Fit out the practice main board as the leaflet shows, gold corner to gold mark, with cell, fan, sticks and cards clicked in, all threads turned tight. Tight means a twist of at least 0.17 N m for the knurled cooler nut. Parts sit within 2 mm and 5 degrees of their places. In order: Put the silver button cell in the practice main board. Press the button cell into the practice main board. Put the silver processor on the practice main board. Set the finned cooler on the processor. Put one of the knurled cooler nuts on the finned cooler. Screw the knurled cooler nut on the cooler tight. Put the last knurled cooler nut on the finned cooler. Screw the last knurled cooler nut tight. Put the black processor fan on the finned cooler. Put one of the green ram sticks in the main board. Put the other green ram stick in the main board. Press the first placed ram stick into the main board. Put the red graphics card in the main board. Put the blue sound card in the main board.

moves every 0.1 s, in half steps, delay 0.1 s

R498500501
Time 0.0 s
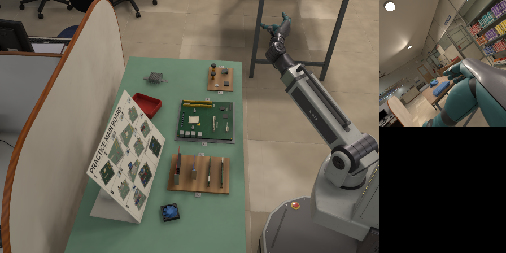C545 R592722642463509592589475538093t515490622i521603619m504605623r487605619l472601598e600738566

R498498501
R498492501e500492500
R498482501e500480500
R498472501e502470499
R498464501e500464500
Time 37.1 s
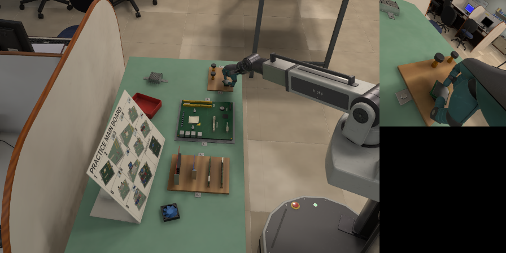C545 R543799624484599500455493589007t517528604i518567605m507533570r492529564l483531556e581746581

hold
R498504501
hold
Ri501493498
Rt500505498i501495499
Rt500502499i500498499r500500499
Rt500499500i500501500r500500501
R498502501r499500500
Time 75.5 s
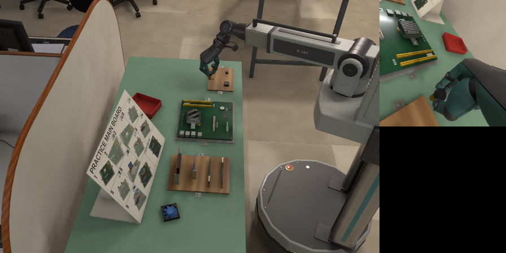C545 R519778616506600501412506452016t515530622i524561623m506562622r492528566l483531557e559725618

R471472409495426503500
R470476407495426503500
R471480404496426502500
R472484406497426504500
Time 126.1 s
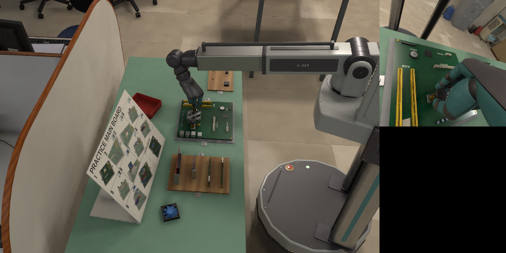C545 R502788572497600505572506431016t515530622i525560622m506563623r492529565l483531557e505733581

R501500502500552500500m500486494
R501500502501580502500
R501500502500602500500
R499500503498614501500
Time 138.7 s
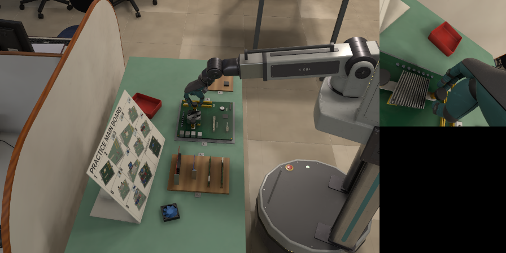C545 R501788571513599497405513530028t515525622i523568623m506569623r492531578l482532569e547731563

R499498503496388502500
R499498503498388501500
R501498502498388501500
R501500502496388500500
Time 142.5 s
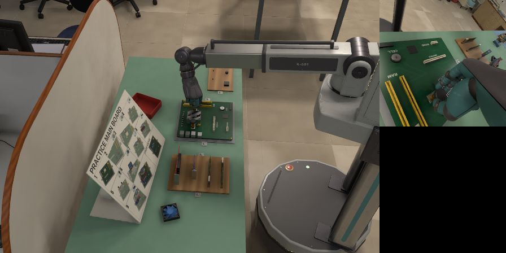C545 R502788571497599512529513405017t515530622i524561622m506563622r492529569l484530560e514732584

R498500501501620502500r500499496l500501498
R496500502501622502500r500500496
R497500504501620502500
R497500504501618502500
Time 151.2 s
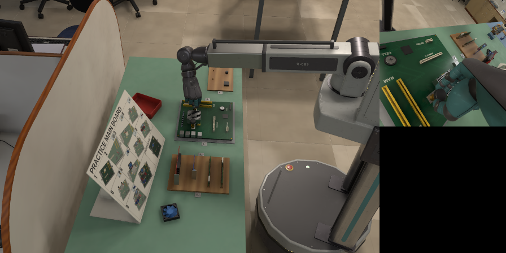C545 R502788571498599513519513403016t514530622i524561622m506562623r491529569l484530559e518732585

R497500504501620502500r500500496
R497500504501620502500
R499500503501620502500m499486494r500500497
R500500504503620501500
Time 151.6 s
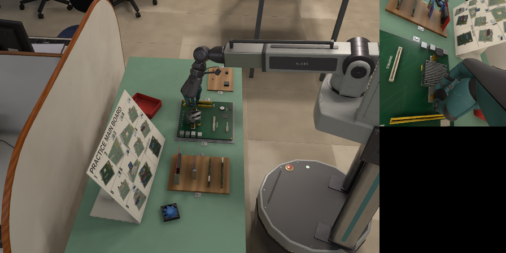C545 R501788571509599509436513424016t515530622i525560622m506562622r492529566l483531556e536732584

R500502504503618501500
R500502504504618503500
R501500506503622501500
R503500505503622501500
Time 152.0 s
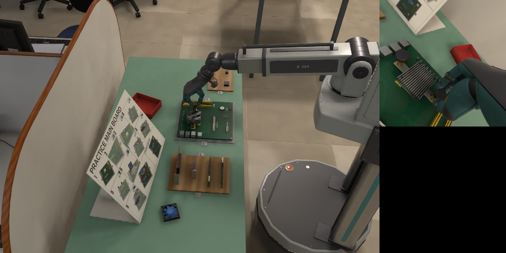C545 R501788571513599499401513501016t515531622i525561622m505563622r492529565l483531556e547731571

R503502505504622500500
R503502505504620500500
R503500505502620499500t502525490i496485496
R503500505502620499500
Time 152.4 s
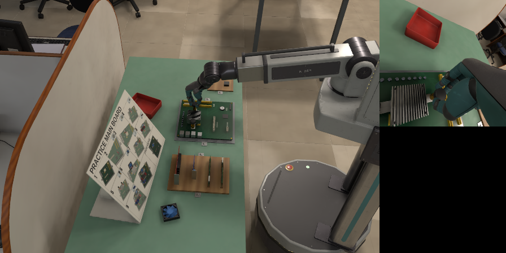C545 R501788571507599490438512578015t516531622i525561623m505562622r492529565l483531556e542731557

R502500504503620496500
R504500503501620497500
R504500503502618499500
R504500500502620499500t501526489i497486496
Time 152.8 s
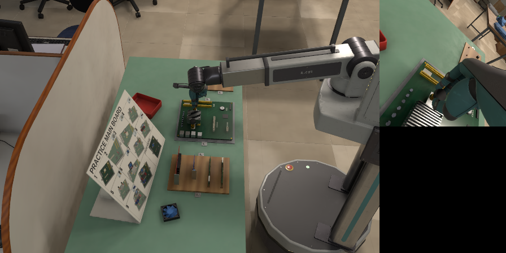C545 R501788572497599488521513597016t516530622i524560622m505562622r492529565l483531556e526732551

R504500500499618498500
R503500501499614498500
R502500499499598498500
R502500499499572498500
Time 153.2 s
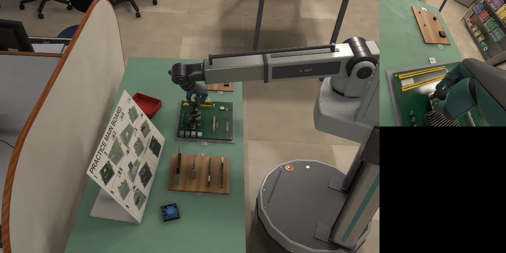C545 R502788572489599495588512546016t516530622i523560622m505561622r492529565l483531556e510732558

R501500502500540500500
R501500502500514500500
Rt500523491i498489497m501489495
Rt499520492i499491497m501491496
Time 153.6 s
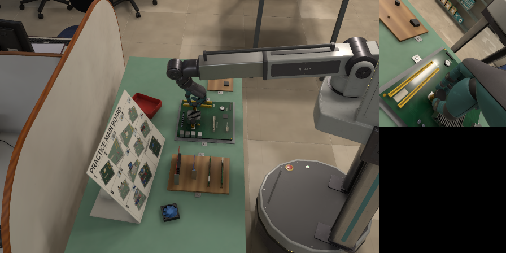C545 R502788572488599499598512513016t516530622i523560622m505561622r492529565l483531556e506732563

Rt499517494i499492498m501493497
Rt500506498i499497499m500497499r500500499
R501500502498498501500t500499500i499500500m499500500r500499500l501500500
Ri499500500m499500500r499500500l500500499
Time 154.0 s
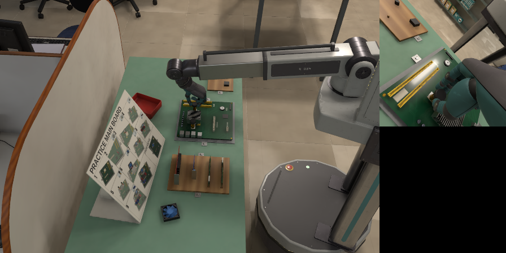C545 R502788572488599499598512513017t515529622i524561623m506562623r492529565l483531556e506732563

R501500502500494500500i500501500m499501500r500500499l499500500
R498500501500476500500t500500499r500501500l500500501
R498500501500450500500t500498499i500503500m500503499l500500501
R497500504500422500500t500496500i500508500m500506500r500500503l501499504
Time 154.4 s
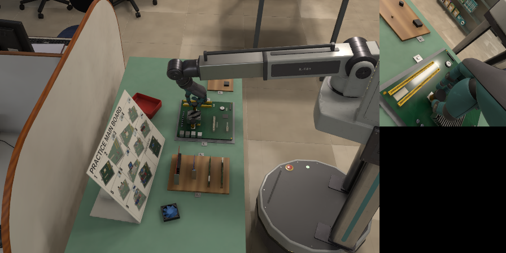C545 R502788572488599498597512521020t516527622i524563623m505563623r492528565l482531556e506732562

R498500505500400500500t499497500i500508499m501506500r500500505l500500508
R497500504500390500500t499500501i500505500m501503501r500502509l500500506
R497500504502388499500i500501499r500502507l500501509
R499500503503388501500i500499500m501500500r500502506l500501505
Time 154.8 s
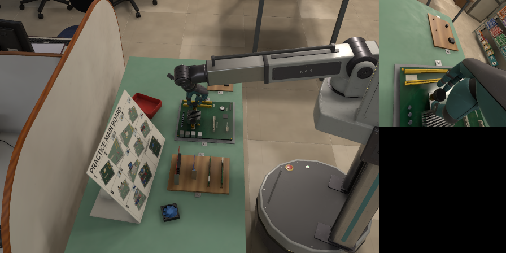C545 R501788572493599490563512577030t515524622i524570623m505569623r492529571l483531562e515732553

R499498503501386502500t500501500r500501504l500501507
R498498501501388502500l500501502
R497498499501388502500l500501502
R497498499501388502500l500501502
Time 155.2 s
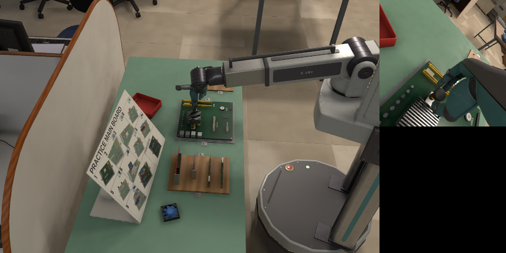C545 R501788572502599489486511598028t515526622i523569623m506569623r492531577l482532569e533732551

R498500501499386503500
R500500500498386501500
R501498502499390503500l500500501
R499498503499390503500
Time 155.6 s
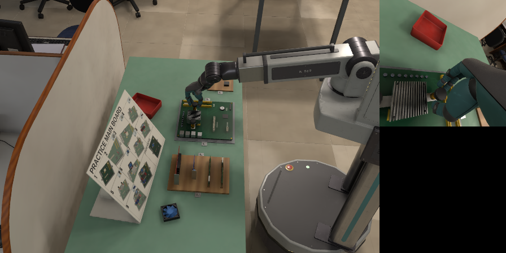C545 R501788571510599494418512556028t515526622i523569623m506569623r492531578l482532570e546732560

R499500503497390504500
R499500503496388502500
R501498502496388502500
R501498502496388502500
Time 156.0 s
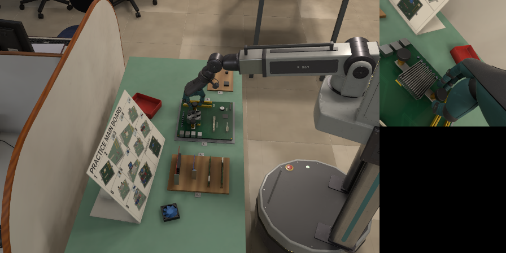C545 R502788571511599503403511479028t515526622i523569623m506569623r492531578l482532570e547732574

R501498502496388502500
R499498503496388500500
R500498504497388499500
R500498504497388499500
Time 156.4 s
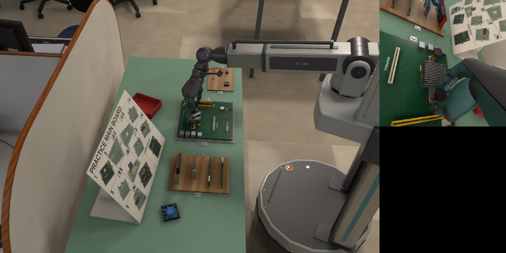C545 R502788571504599509450510414028t515526622i523569623m506569623r492531578l482532570e534732586

R502498504497386499500
R500500504498390496500
R500500504498392496500
R500498504498408496500
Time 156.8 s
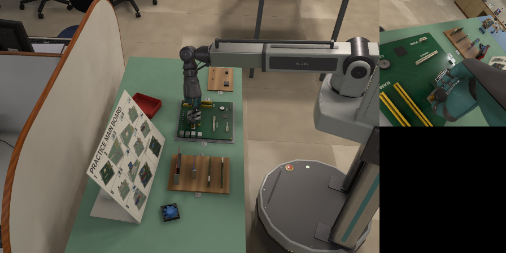C545 R502788571496599510528510405028t515526622i523569623m506569623r492531578l482532570e517733586

R500498504499430498500
R499498503499460498500
hold
hold
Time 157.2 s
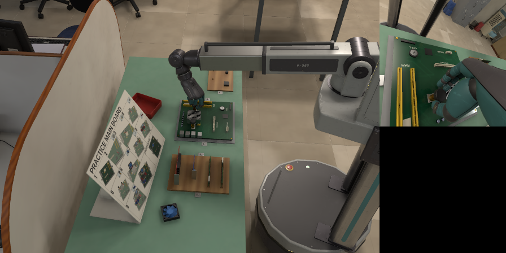C545 R502788571493600506572509431028t515526622i523569623m506569623r492531578l482532570e507733581

hold
R500500504502500499500t500504500i500496500m500497500
R500502504t500506500i500495500m500496500
Ri500495500m500496500
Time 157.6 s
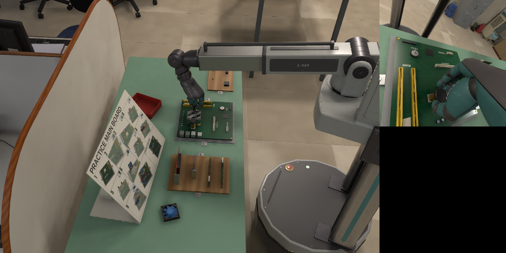C545 R502788572494600507573509432025t515527622i524567623m506568623r492531578l482532570e507733580

R501500502500504500500t500501499i500495499m500496500
R500500500500526500500t500500499i500495499m500495500
R500500500500552500500i500495499m500501500
R498500501501582502500t501508498i500499500m500498499
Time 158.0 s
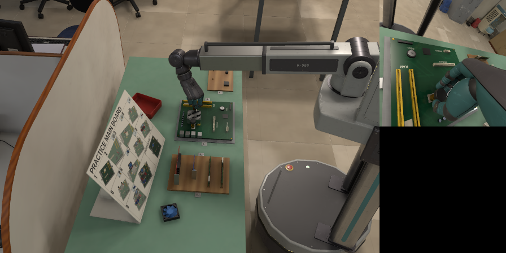C545 R502788572495600508563509423020t515528622i524562623m506564623r492531578l482532570e508733581

R498500501501604502500t502519494i499495499m500493497r500499496l501500497
R498500501499614503500t503527489i498490497m499487494l501499496
R497500499499618503500t504526489i497487496m499486494r500499496l502499496
R497500499501616502500r500499496l501499496
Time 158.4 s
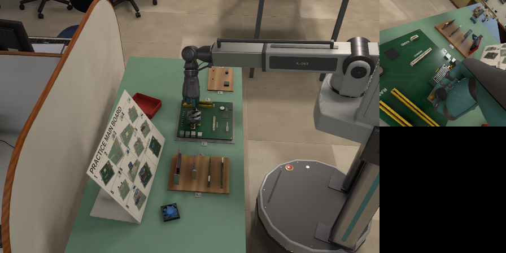C545 R502788572501600510492510401016t515531621i524562623m506564622r492530575l483532567e521733588

R498500501501614502500r500499496l501499496
R496500502501616502500t503526489r500499496l501499496
R496500502501616502500r500499496l501500496
R497500504501614502500r500499496l501500497
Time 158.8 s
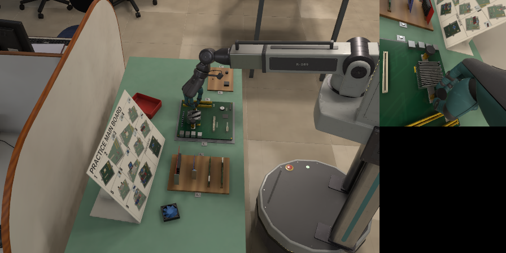C545 R502788571508599506420510441016t515531622i523562622m506563622r492529571l483530562e540732583

R497500504503616501500
R498500505503616501500t502525489r500499496l500500498
R498500505503610501500
R498500505503612501500
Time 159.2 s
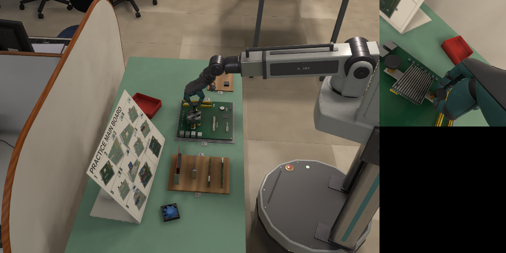C545 R501788571510600498403510520016t515532622i523562623m506564622r492528568l484530559e549732569

R499500507503616501500r500500497l500501499
R501500506503618501500
R501500506503618501500
R501500506502618499500
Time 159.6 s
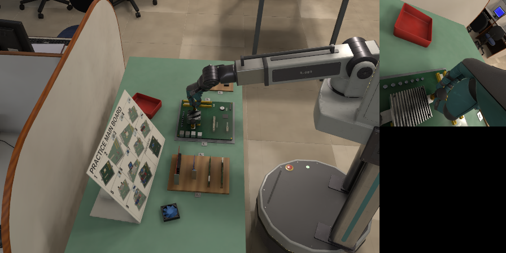C545 R501788571504600492450509586016t515532621i523562622m506564622r492528565l483531557e542732555

R503500505502618499500r499501498
R505500504502618499500
R505500504499618498500
R506500503499616498500t508525490i498489497m499486494
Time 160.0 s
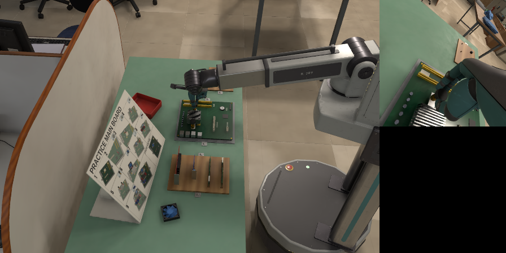C545 R501788572496600493533508594016t510531621i523561622m506564623r492529564l483531557e525733549

R505500502499616498500t512526490
R507498501499600498500
R506498499497574499500t516526489i498492497m500485493
R504498498497544499500t518526489
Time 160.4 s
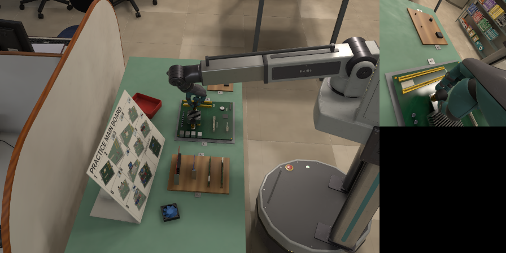C545 R501788572492600498588508546014t505532621i524559622m505563622r492529564l483531557e508733556

Rt519526489i497490497m500487494
hold
Rt521526489m498486494
Rt516522492i497491497m499489495
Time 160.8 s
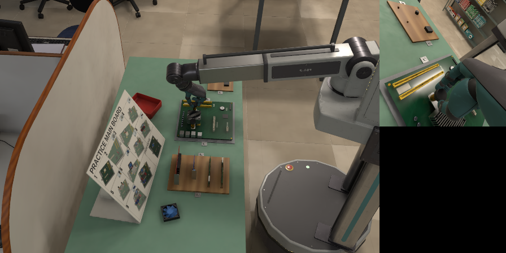C545 R501788572492600499593508535014t505533621i524559622m507564622r492529564l483531557e506734559

Rt507508498i499497499m500496498r500500499
Rt500499500i501500500m501500500r500501500
Ri500501500m500501500r499500500
Rt501499500m500501500r499500500
